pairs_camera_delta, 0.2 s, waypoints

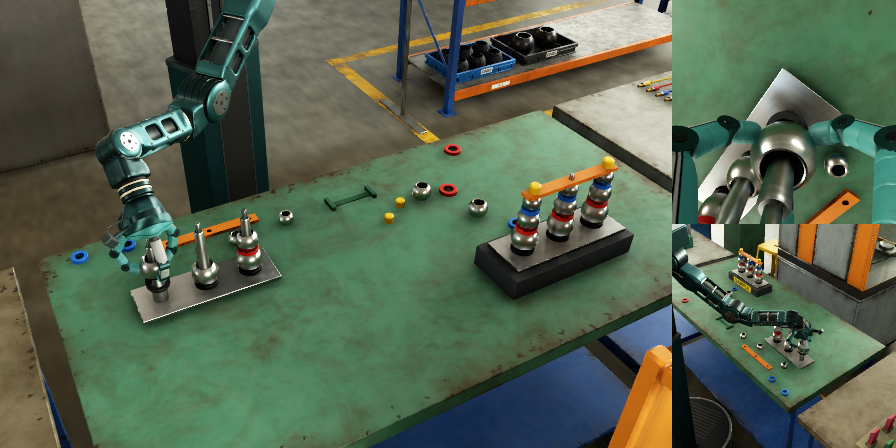R -348 90 1347, 5 86 50, -55 -40 74, 48, tips 0 -32 143, 28 16 140, -28 16 140. Base. Camera 1806, 0 -79 -62

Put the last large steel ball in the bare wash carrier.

position x=-1 y=+6 z=+5 rotation rx=-0.2 ry=+0.0 rz=+0.0 grip=+1 thumb thumb_x=+0 thumb_y=-1 thumb_z=+1 index index_x=+1 index_y=+0 index_z=+2 middle middle_x=-1 middle_y=+0 middle_z=+2 | base forward=+0 left=+0 turn_left=+0.0
